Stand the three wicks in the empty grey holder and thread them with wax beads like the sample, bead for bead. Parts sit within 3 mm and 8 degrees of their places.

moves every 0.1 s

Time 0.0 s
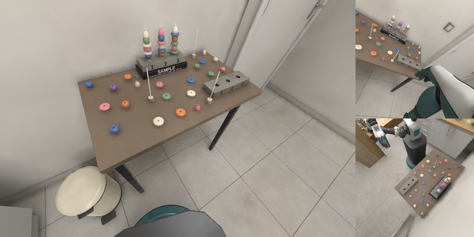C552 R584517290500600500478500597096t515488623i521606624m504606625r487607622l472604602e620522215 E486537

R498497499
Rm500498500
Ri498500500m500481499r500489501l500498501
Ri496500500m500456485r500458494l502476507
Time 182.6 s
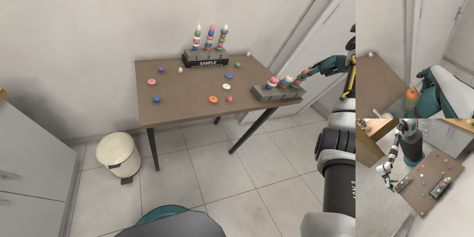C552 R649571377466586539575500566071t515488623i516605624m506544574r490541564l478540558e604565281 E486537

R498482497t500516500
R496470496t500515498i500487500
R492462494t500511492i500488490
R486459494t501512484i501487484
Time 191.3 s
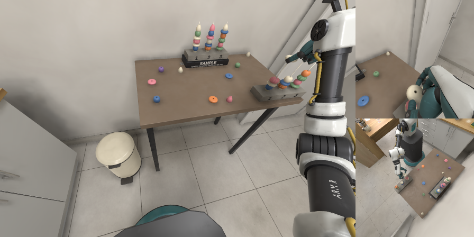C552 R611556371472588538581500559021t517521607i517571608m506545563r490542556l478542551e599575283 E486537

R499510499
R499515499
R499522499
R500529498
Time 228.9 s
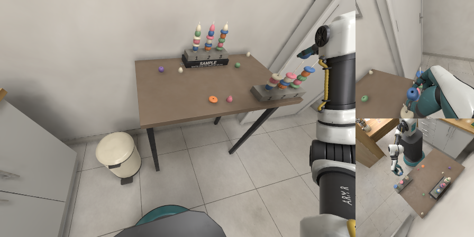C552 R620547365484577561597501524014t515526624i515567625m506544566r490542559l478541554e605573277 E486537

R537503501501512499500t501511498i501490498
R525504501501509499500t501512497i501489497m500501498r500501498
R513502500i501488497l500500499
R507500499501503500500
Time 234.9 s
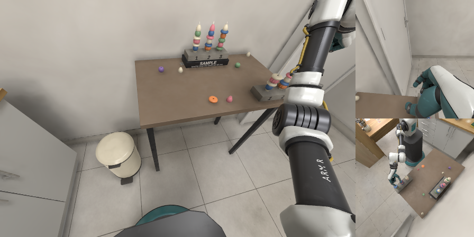C552 R635544383497577564600500504024t515520624i515574626m507543574r490540566l479539559e583563299 E486537

B507496502
B515491505
B524487507
B531483510
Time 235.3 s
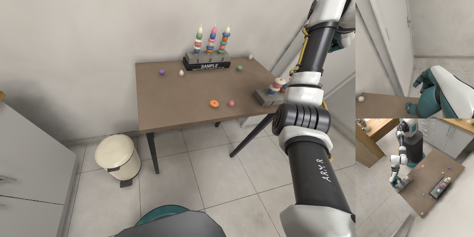C552 R635544383497577564600500504024t515520624i515574626m507543574r490540566l479539559e582563298 E486537

B537480512
B541478513
B543477513
B545475514
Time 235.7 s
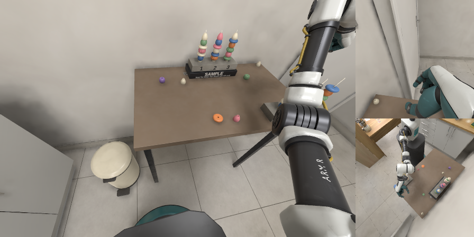C552 R635544383497577564600500504024t515520624i515574626m507543574r490540566l479539559e582563296 E486537

B545475515
B543477514
B539479512
B534482511
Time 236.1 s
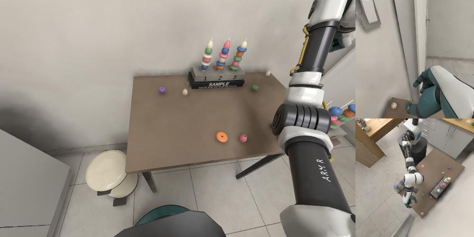C552 R635544382497577564600500504024t515520624i515574626m507543574r490540566l479539559e582563296 E486537

B528485509
B520489507
B512492504
hold
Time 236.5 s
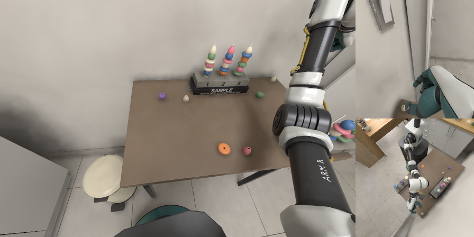C552 R635544382497577564600500504024t515520624i515574626m507543574r490540566l479539559e583563298 E486537

hold
hold
hold
hold
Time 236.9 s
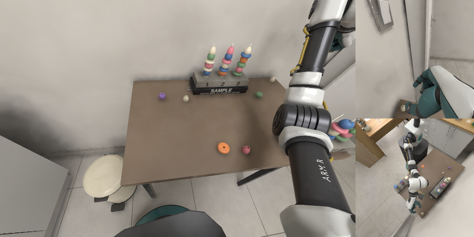C552 R635544383497577564600500504024t515520624i515574626m507543574r490540566l479539559e583563299 E486537

hold
hold
hold
E497500
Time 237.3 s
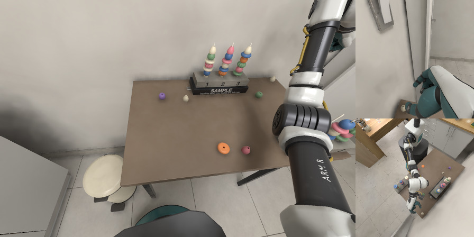C552 R635544383497577564600500504024t515520624i515574626m507543574r490540566l479539559e583563299 E486537

E480498
E450495
E416492
E388490
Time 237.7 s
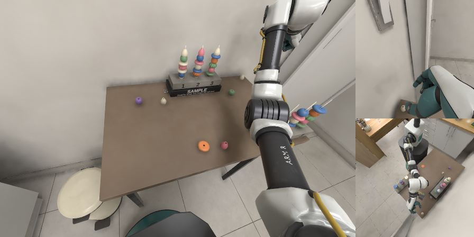C549 R598545408484577562597500526024t515520624i515574626m507543574r490540566l479539559e565564315 E473535

E374489
E377489
E397491
E432494
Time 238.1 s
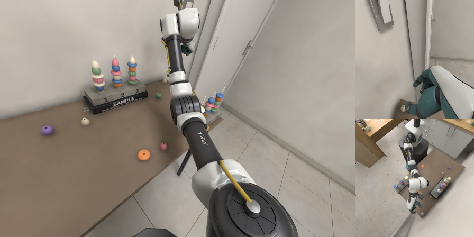C541 R501548434456577547573500568024t515520624i515574626m507543574r490540566l479539559e516567336 E444533

hold
hold
hold
hold
hold
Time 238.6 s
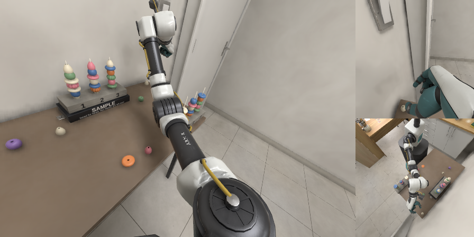C540 R484548433452577543567500574024t515520624i515574626m507543574r490540566l479539559e507568337 E440533

hold
R499509501500501500500
R497521505
R494537509500502500500
R493545512500503500500
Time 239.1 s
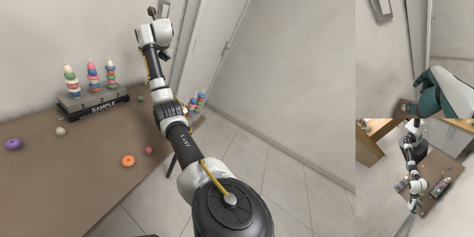C539 R482556435453577544568500573024t515520624i515574626m507543574r490540566l479539559e508572337 E440533

R493552512500503500500
R493553512500502500500
R494551510500502500500
R495547509
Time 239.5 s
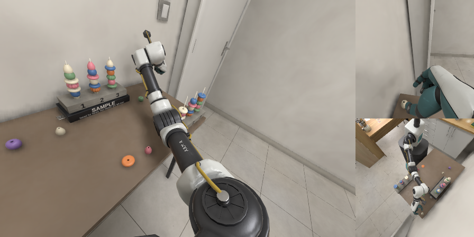C540 R480575440454577545570500571024t515520624i515574626m507543574r490540566l479539559e510581335 E440533

R497536505501501500500
R499525502501501500500
R500513500
R500505499
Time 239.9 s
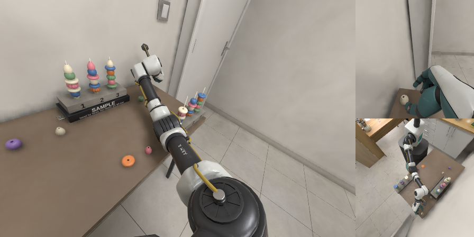C540 R479590443455577546571500570024t515520624i515574626m507543574r490540566l479539559e510585333 E440533

hold
R500499498
hold
hold
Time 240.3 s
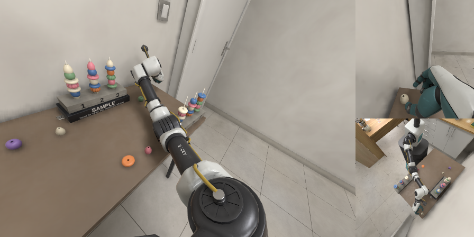C540 R478591443455577546571500570024t515520624i515574626m507543574r490540566l479539559e510585333 E440533

hold
R496504504
R492511509
R489517511
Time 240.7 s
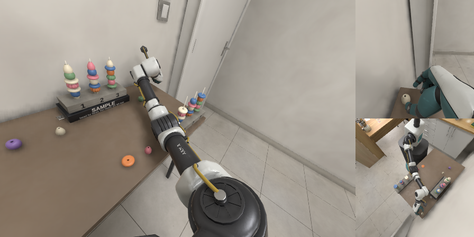C540 R477593445455577546571500570024t515520624i515574626m507543574r490540566l479539559e507583333 E440533

R490518509
R493517505
R496514502t500501500i500499500
R499508500t500505499i500494499m500500499r500500499
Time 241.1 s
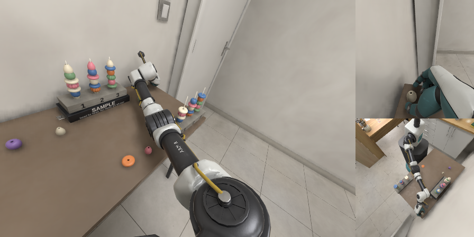C540 R474601448455577546571500570023t515520624i515574626m507543574r490540566l479539559e503580333 E440533

Rt500501500i500499500m500501500r500500499
R501499498t500505499i500495499
Rt500499500i500501500m500500501r500500501
Rt500503499i500496499m499500500r500500499
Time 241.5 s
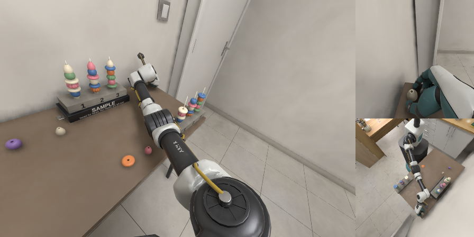C540 R473602449455577546571500570017t515524624i515569625m506544574r490540566l479539559e502580333 E440533

Rt500499500i500501500r500500501
Rt500499501
hold
R501497497
hold
R501497497
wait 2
Rt500506500i500497501
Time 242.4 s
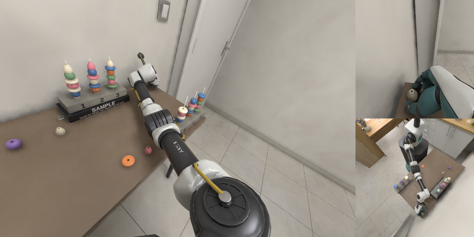C540 R473602449455577546571500570020t515522625i515571625m506544574r490540567l479539559e502580333 E440533

hold
Rt500506500i500496500
Rt500506500i500493500
Rt500505500
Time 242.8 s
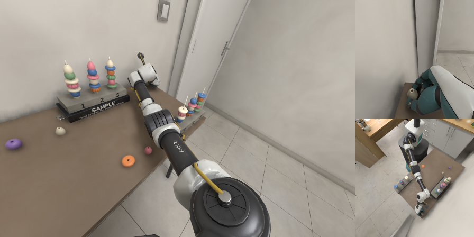C540 R473602449455577546571500570011t515529625i515567626m506544574r490540567l479539559e502580333 E440533

Rt500502499i500498499
Rt501506498i501494498m501500499r500500498l500500499
R501498497t501511496i501490496m501500497r500500497l500500497
R501492496t501512497i501489497l501500497
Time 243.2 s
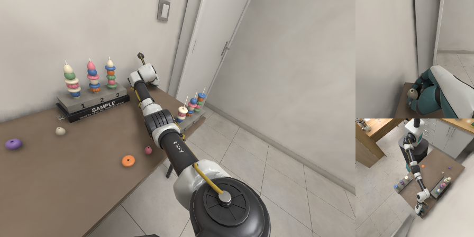C540 R473602449455577546571500570010t515530624i515566625m507544572r490540564l479539557e502580332 E440533

R500483495t501512497i501488497m500500497r500500497
R499471494500498500500m500500497r500500497l501501498
R497461491499497500500m500500497l500500498
R497454487499496500500i502489497m500500497r500500497l500500498
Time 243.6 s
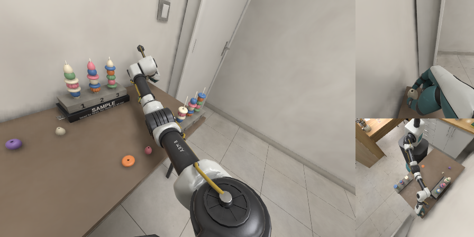C540 R472591446454577544570500572010t515530624i515565625m507544568r490540561l479540555e503579333 E440533

R498449484500496499500m500500497r500500497l500500498
R499448483500495499500
R499447482500495500500m500500497r500501497l500501498
R499447480500495500500
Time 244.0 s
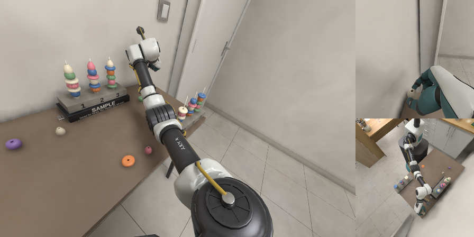C540 R471571440452577541565500576010t515530624i515565625m507544565r490540558l479540552e503575334 E440533

R499448478500495500500
R499451479500495501500m500501498r500501499l500501499
R498458481500495501500
R499467485500496501500
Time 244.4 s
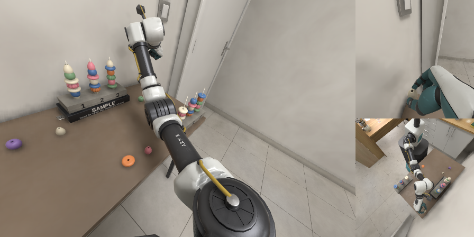C539 R470554433449577538560500580010t515530624i515565625m507545563r490541557l478542551e501569335 E440533

R500474489500497500500r499501499
R501483493500498500500
R501490495
R500495497
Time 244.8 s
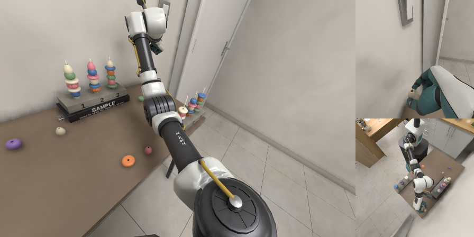C539 R471548431448577537558500581010t515530624i515565625m507545563r490542556l478542551e500566335 E440533

hold
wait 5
R500498499
hold
hold
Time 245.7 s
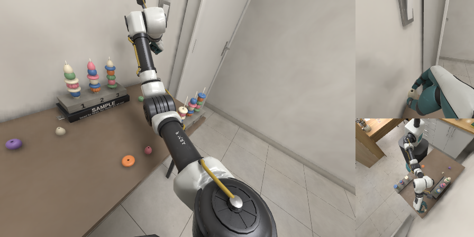C540 R470548431448577537558500582010t515530624i515565625m507545563r490542556l478542551e500566335 E440533

R501498498
hold
B499500499
B492503494
B479507484
B465513472
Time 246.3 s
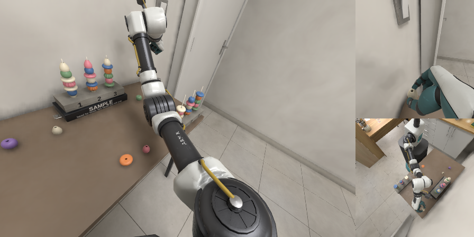C540 R471549430448577536558500581010t515530624i515565625m507545563r490542556l478542551e503566333 E440533

B453517462
R504495495501499501500 B447520457
B444521455
B448519458
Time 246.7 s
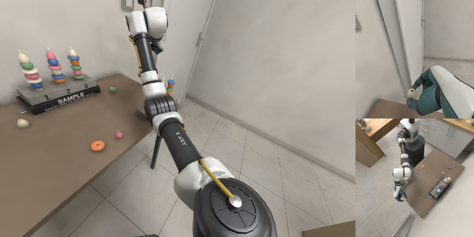C540 R471548430447577537558500582010t515530624i515565625m507545563r490542556l478542551e504566333 E440533

B456516463
B467512472
B480507484
hold
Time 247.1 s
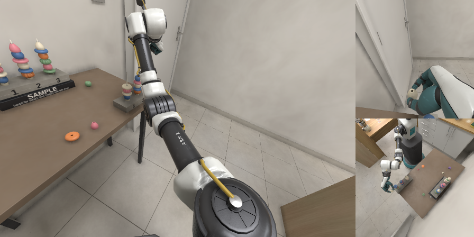C539 R469548431447576537557500582010t515530624i515565625m507545563r490542556l478542551e498566337 E440533

hold
hold
hold
hold
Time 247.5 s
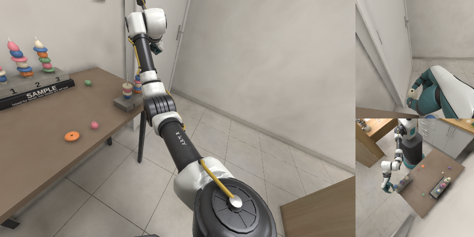C540 R470549431447577537557500582010t515530624i515565625m507545563r490542556l478542551e501566335 E440533

hold
hold
hold
hold
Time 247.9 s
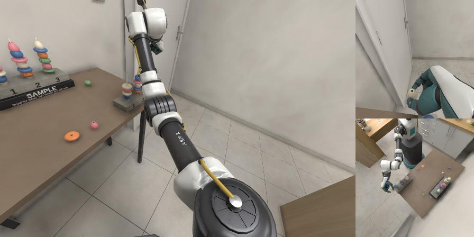C540 R470548431447577537557500582010t515530624i515565625m507545563r490542556l478542551e500566335 E440533

hold
hold
E506498
E529491
E560481
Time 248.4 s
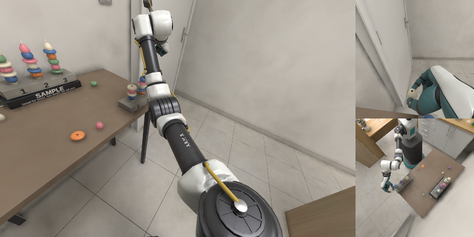C539 R482548432449577540562500578010t515530624i515565625m507545563r490542556l478542551e507566335 E443531

E587473
E597470
E584474
E553483
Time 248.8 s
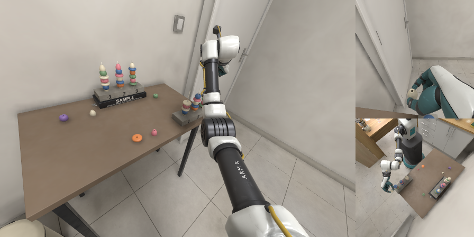C537 R559549422468577556586500550010t515530624i515565625m507545563r490542556l478542551e546567323 E465525

hold
hold
hold
hold
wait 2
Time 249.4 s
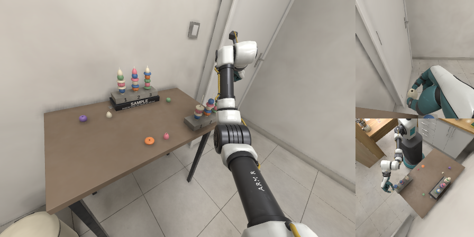C537 R569549418471577557589500545010t515530624i515565625m507545563r490542556l478542551e551567320 E468524

R503500492500499500500
R506502485501498500500
R512504476501498500500
R513505469501497501500t500512497r500501500
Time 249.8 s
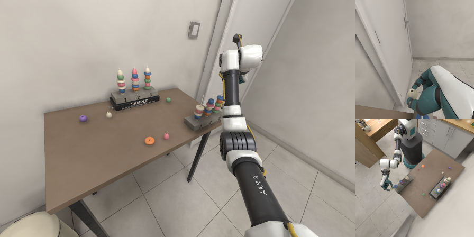C537 R572551412470576557588500547010t515530624i515565625m507545563r490542556l478542551e557573318 E468524

R511505466500497500500
R507505467499497500500
R503505474499498500500
R500504481499498500500
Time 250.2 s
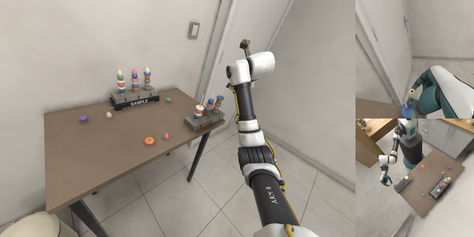C537 R575553402468576556587500550010t514530624i515565625m507545563r490543556l478542551e574580311 E468524

R498503489
R498501494
hold
hold
hold
